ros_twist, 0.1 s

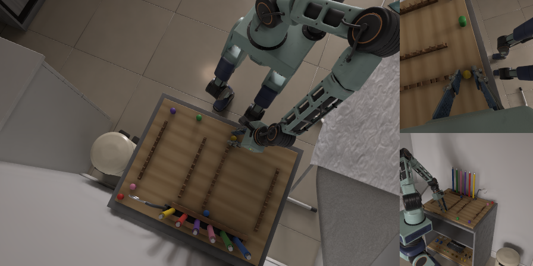R 392 128 46, 10 -42 -90, -97 -23 0, 33. Base. Camera 647 159 1100, -17 -14 -97, -60 80 -1

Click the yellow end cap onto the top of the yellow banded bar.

twist: {linear: {x: -0.001, y: 0.003, z: -0.010}, angular: {x: 0.00, y: 0.00, z: 0.00}}
gripper: {position: 0.033}
cmd_vel: {linear: {x: 0.000, y: 0.000}, angular: {z: 0.00}}
